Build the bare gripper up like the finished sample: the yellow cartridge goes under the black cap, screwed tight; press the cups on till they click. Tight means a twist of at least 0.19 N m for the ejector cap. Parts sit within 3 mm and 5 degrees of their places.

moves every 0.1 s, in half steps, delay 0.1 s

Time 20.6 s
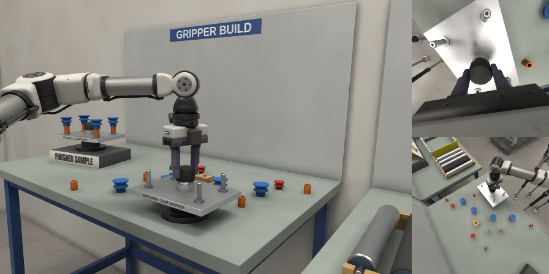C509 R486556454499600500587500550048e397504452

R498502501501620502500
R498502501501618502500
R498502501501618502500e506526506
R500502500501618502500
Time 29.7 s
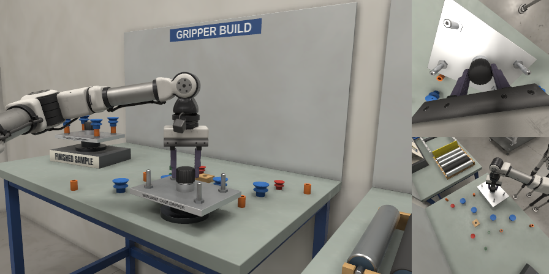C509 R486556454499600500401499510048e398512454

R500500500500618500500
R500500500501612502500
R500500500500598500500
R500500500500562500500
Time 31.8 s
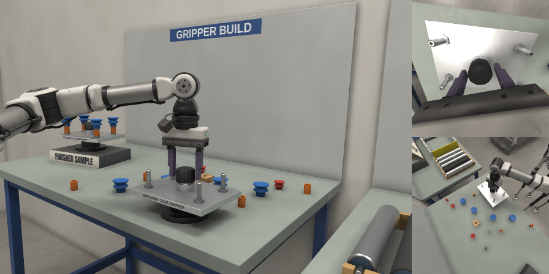C509 R486557454499600501401499511061e398511454

R500498500500382500500
R500500500499382498500
R500500500502382499500
R502500499502382499500
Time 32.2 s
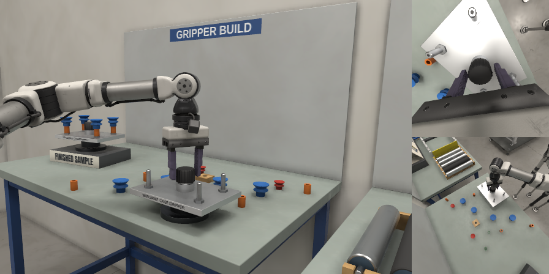C509 R486557454499600501424500435061e397507453

R502500499500380500500
R500500500499380498500
R500500500501382497500
R500500500502382499500
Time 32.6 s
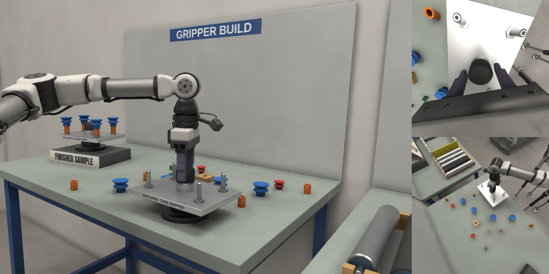C509 R486557454499600500497500400061e397502452

R500500500500382500500
R500500500500382500500
R500498500502382499500e500498500
R500498500502382499500
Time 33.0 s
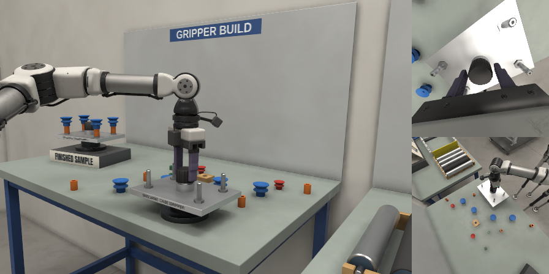C509 R486556454499600501572502430061e397498450

R500500500499382498500e500500500
R500500500500380500500e498504501
R500500500500380500500
R500502500502382499500e501504502
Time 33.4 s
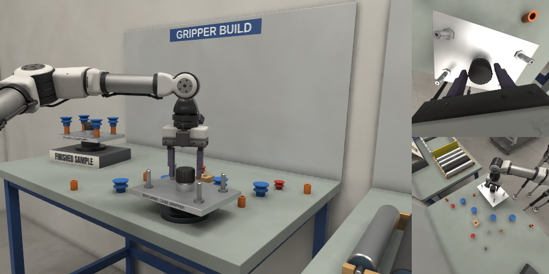C509 R486557454499600500600501506061e397498450

R500500500502384499500e498504501
R500500500499388498500
R501498502500400500500
R500500500500438500500
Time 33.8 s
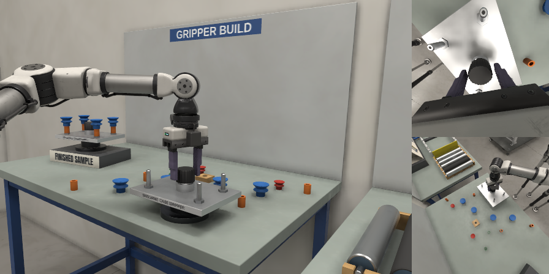C509 R486557454499600500567500574061e397497450

R500500500500476500500
R500500500500496500500
R500500500500500500460
R499500498500500500460
R500500500500500500460
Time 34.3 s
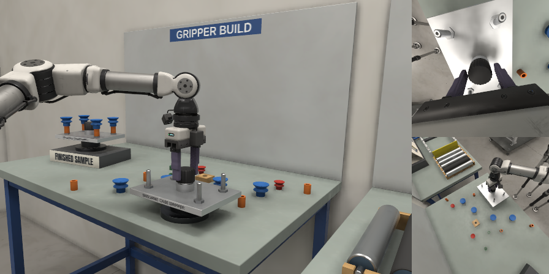C509 R486557454499600501559500581061e397496449

R500500500
R500500500500500500460
R500500500500500500490
R500500500500506500490
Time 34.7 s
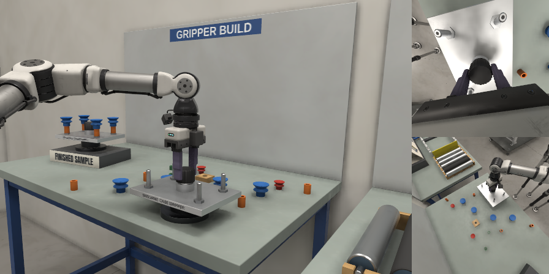C509 R486556454499600501559500581048e397496449

R500502500500530500490
R500502500500560500500e501522509
R500502500500590500500
R500502500500608500500
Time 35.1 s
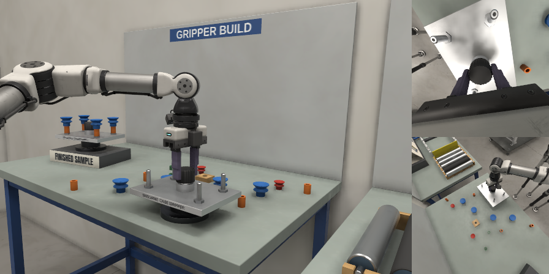C509 R486556454499600501578500562048e396499451

R500502500500618500500
R500502500499620503500
R500502500499618503500
R500502500499618503500
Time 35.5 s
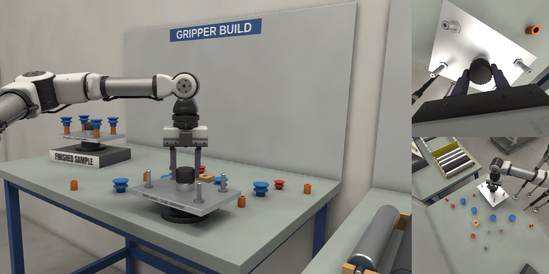C509 R486557454499600501599501485048e397504452

R500502500501618502500
R500502500501620502500
R500502500499620503500
R500502500501620502500e503526505
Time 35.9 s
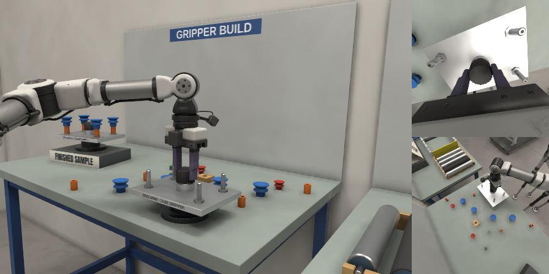C509 R486557454500600500556500417048e397508453

R500502500501618502500
R500502500501618502500
R500502500501618502500
R500502500501620502500
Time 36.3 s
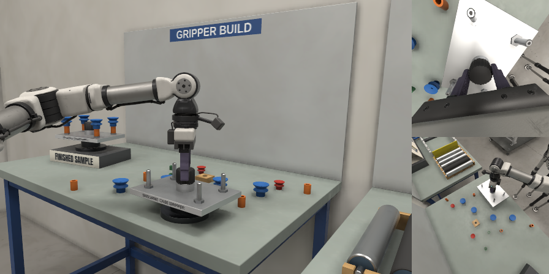C509 R486557454499600500477500403048e398513454

R500502500501620502500e499492498
R500502500501620502500
R500502500501618502500
R500502500501618502500
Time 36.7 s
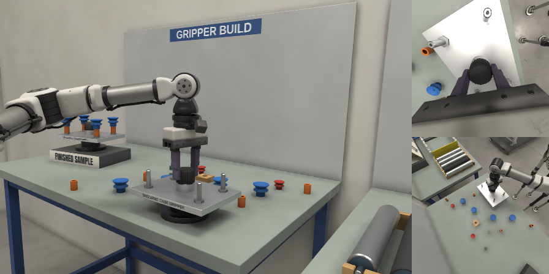C509 R486557454499600500413499451048e398513454

R500502500500618500500
R500502500500620500500e496484498
R500502500500620500500
R500502500500618500500
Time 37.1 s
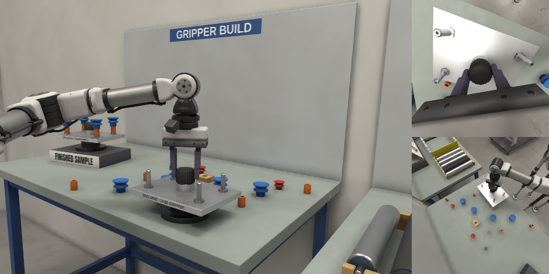C509 R486557454499600500405499532048e398512454

R500502500501612502500
R500502500501598502500
R500502500500562500500
R500502500500526500500
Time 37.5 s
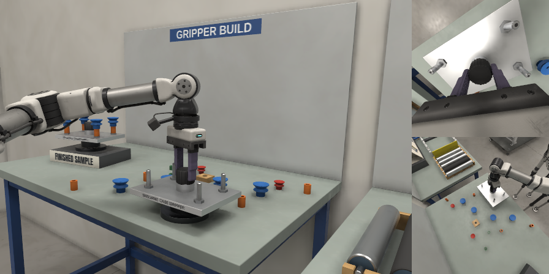C509 R486557454499600500450499587048e398515454

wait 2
R500502500501500502515
R500502500501500502513
hold
R500502500500498500500
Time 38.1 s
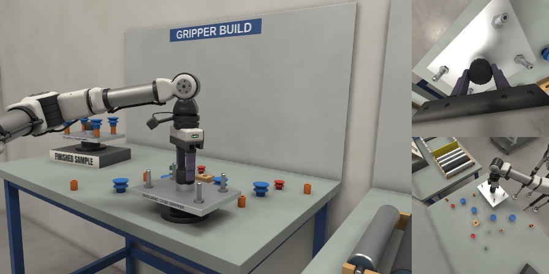C509 R486557454499600500455499589048e398515454

hold
hold
R500498500501494502500
R500498500500472500500
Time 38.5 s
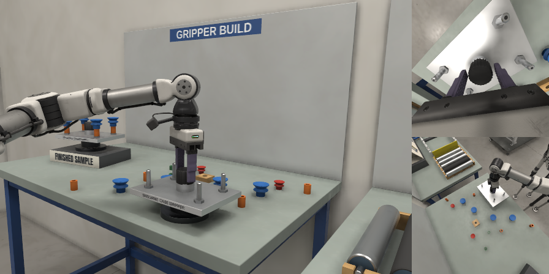C509 R486557454499600500455499589061e398515454

R500500500500444500500
R498500501500416500500
R500500500502398499500
R500500500502390499500
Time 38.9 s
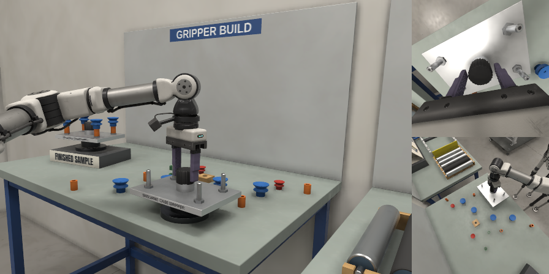C509 R486557454499600500421499561061e398512454

R500500500500390500500
R501500502499390498500
R500500500499388498500
R499500498500388500500
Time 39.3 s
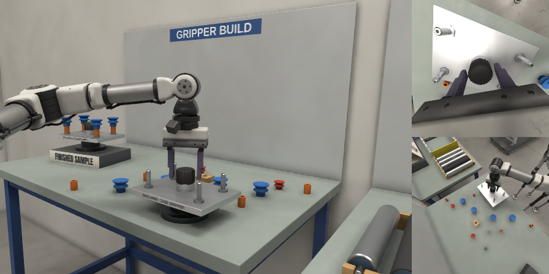C509 R486557454499600501401499489061e397509453

R500500500500388500500
R501500502502390499500
R500500500502390499500
R502498499502390499500
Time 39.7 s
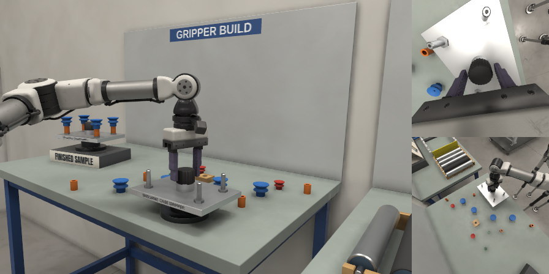C509 R486557454499600501437500422061e397504452

R500500500499388498500
R500500500499388498500
R500500500500388500500
R500500500500390500500
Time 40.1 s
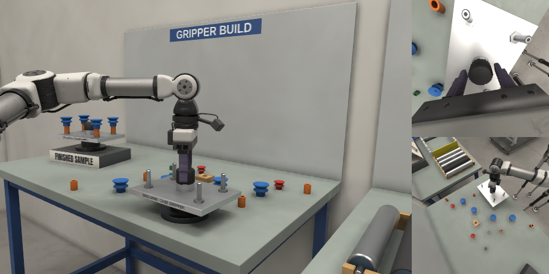C509 R486557454499600500510501400061e397500451

R500500500502390499500e499496498
R500500500502396499500
R500500500499408498500
R500498500500442500500
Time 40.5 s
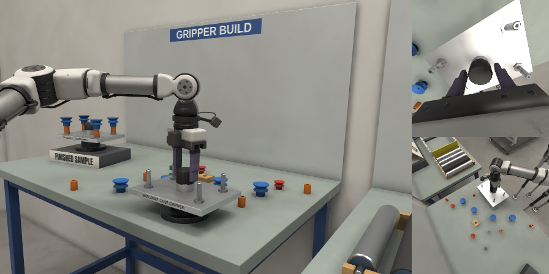C509 R486557454499600501575501433061e397498450

R500500500500476500500
hold
R500500500500500500460
R500500500500500500460
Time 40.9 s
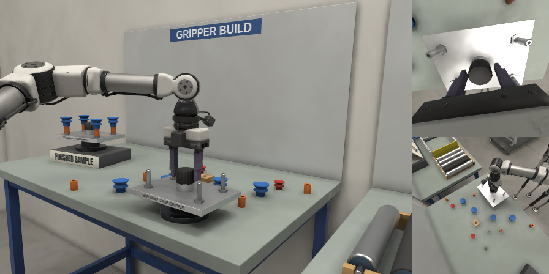C509 R486557454499600500585501448061e397497450

R500500500500500500460
R500500500500500500460
R500500500500500500460
R500500500500500500490
R500500500500506500490
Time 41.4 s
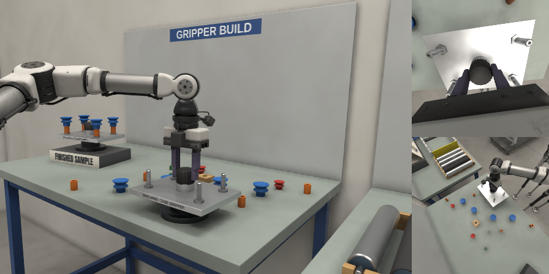C509 R486557454499600501586501448048e397497450

R500500500500528500490
R500500500500556500500
R500500500500584500500
R500500500500602500500
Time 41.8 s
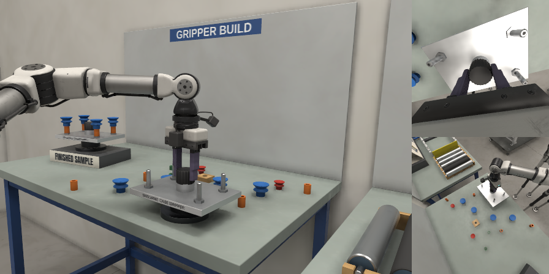C509 R486557454499600501563501422048e397499451

R500500500500610500500
R500500500498612501500
R500500500499610503500
R500500500501610502500
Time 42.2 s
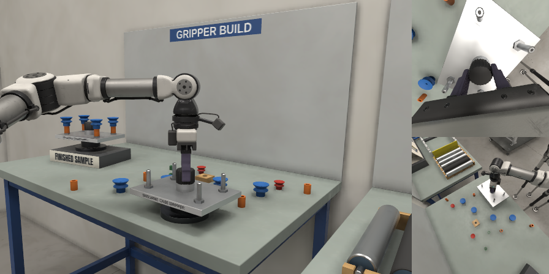C509 R486557454499600501491501400048e397504452

R500500500500612500500
R500500500498612501500
R500500500498612501500
R500500500500612500500
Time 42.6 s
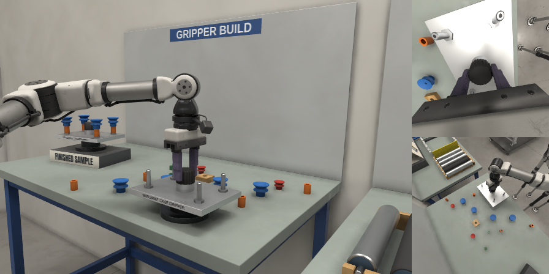C509 R486557454499600501424500436048e397508453

R500500500501612502500
R500500500499610503500
R500500500499610503500
R498500501499610503500
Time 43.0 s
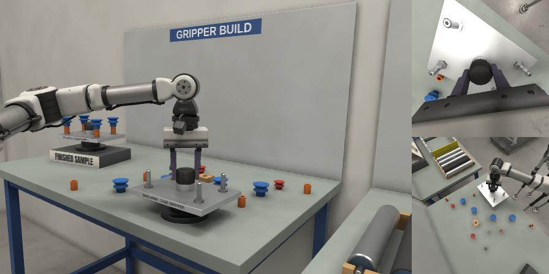C509 R486557454500600501400500507048e397512454

R501500502501606502500
R501500502501594502500e503504501
R501500502501560502500
R501500502501526502500
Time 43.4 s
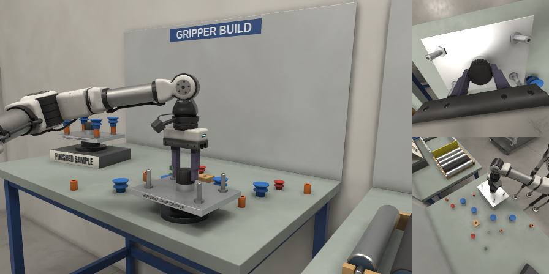C509 R486557454500600500423500563048e398514454

hold
hold
R500500500501504502516
hold
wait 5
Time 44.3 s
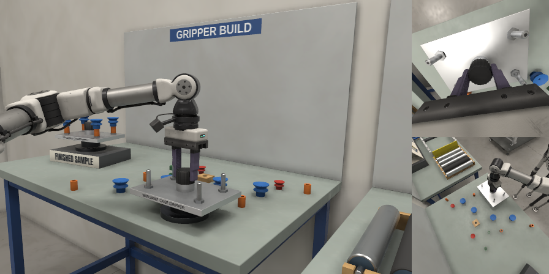C509 R486557454499600500424499564052e398514454

hold
R500498500
R500486500
R500472500e500478496
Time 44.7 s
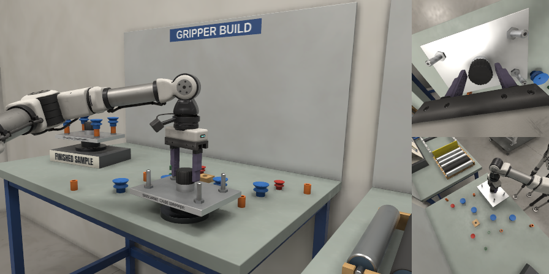C509 R486557454499600501424499565064e398513454

R500458500e499456491
R500450500e497444488
R500454500e498456489
R500468500e500474493
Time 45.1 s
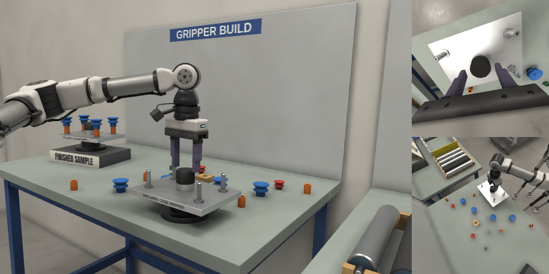C509 R486548454499600501424499566064e398504452

R500484500
hold
hold
hold
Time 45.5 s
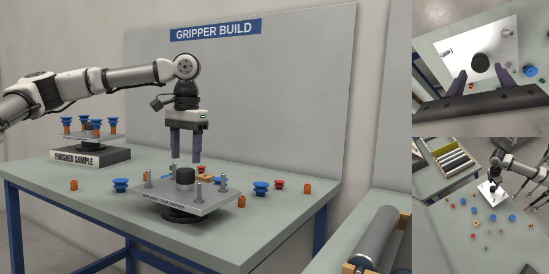C509 R486545454499600501424499565064e398502452

B503501504
B510504515
B522509531
B533515547
B542519559
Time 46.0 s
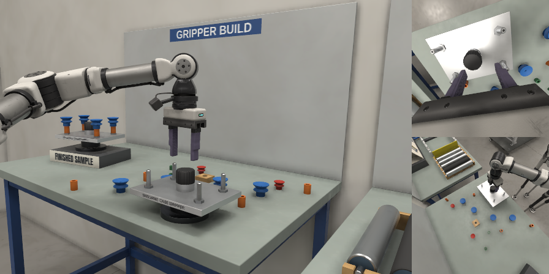C509 R483545466499600501421498561064e395502462

B547522568
B549523571
B548523570
B544521565
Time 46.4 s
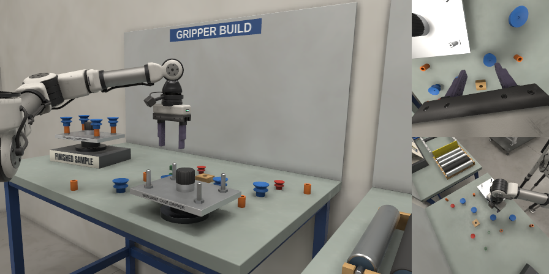C509 R468545508498600500411499545064e381503488

B537517555
B528512541
B517507525
hold
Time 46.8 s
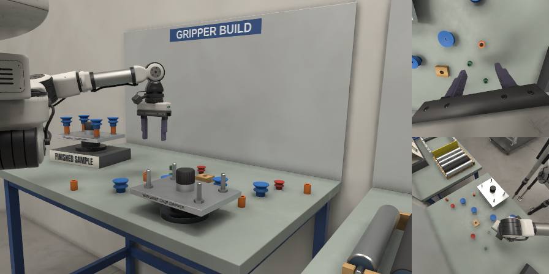C509 R451546537499600500405499532064e370503502

hold
hold
hold
hold
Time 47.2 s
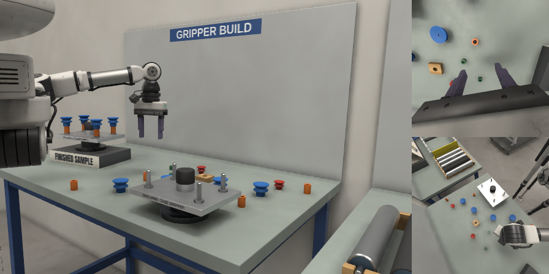C509 R450545538499600500405499531064e370502502

hold
hold
E495500
E474500
E442500
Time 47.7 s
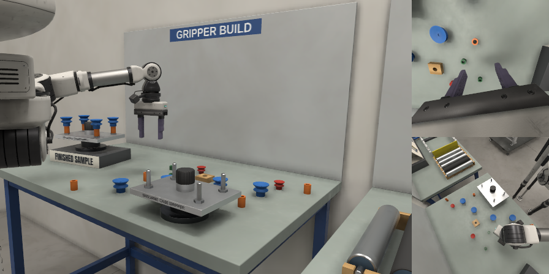C509 R450545538498600500405499531064e370502502

E408499
E386499
E382499
E398499
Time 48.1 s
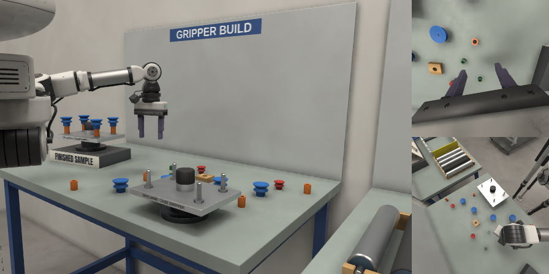C509 R450545538498600500405499531064e370502502

E430499
hold
hold
hold
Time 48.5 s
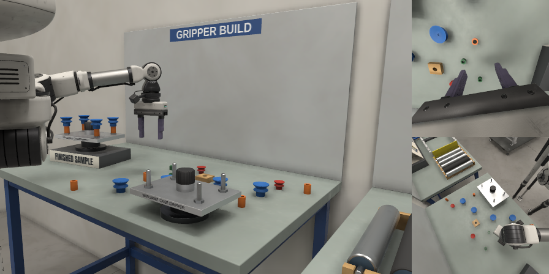C509 R450545538498600500405499531064e370502502

hold
hold
hold
R516506482497492500500
R535512462493484502500
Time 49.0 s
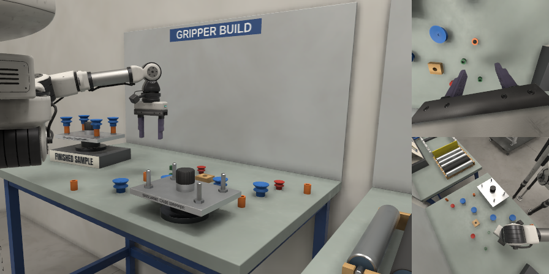C509 R450545538498600500405499531064e370503503

R558520439489470503500
R572522425485460502500
R581524414480450501500
R584526411476444500484
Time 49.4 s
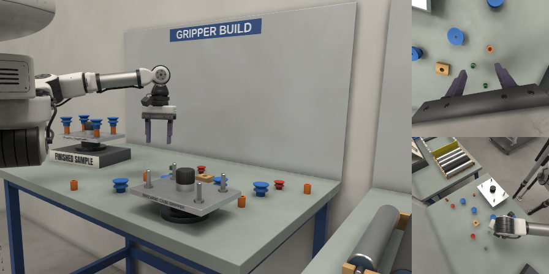C509 R462549525498600491400499509064e379503505

R587526411476440497500
R587526411476438494500
R588524413476436491500e527516509
R590526414474434487500e519514506
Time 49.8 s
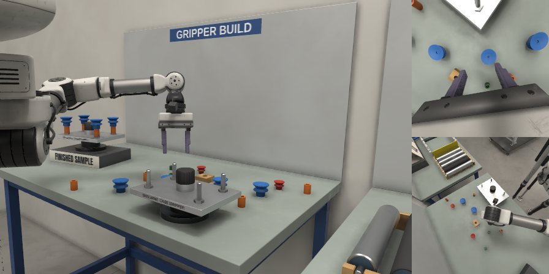C509 R480554507507597476406499467056e388506508

R591524415477434484500e514514505
R591524418479436481500
R591524418482438481500
R590524419485442481500
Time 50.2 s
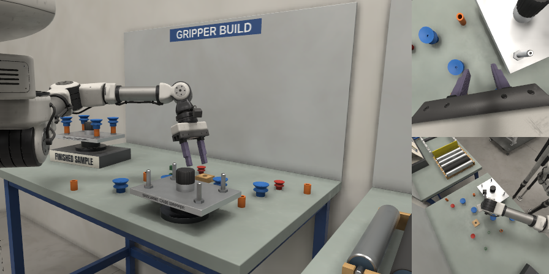C509 R498560490529591470429499429048e391508509

R589522424488448481500
R582520428491454481500
R565516443494466486500
R546510458497478489500
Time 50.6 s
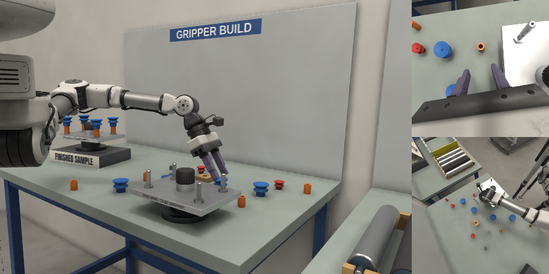C509 R515564475549584477458499409048e400504508

R525504479
hold
hold
R501500501500500500500
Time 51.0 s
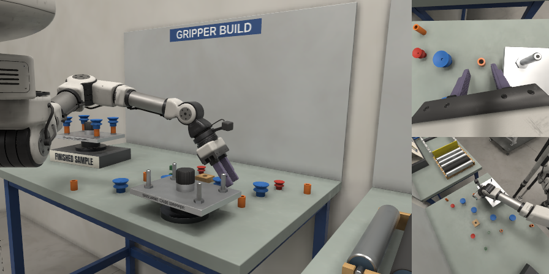C509 R519565471553582479464500407048e402502507

hold
R500500500
R504506498500502500500
R515518492500508500500
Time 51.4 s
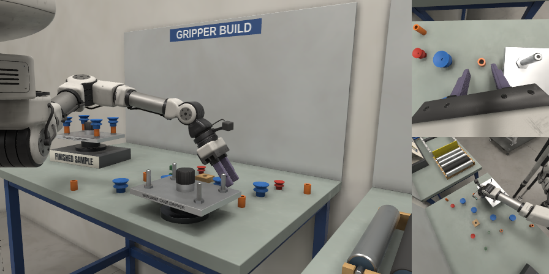C509 R519565471553582479464499407048e403503507

R528534485500512500500
R533546482500512500500
R532546483501508501500
R525538488500504500500
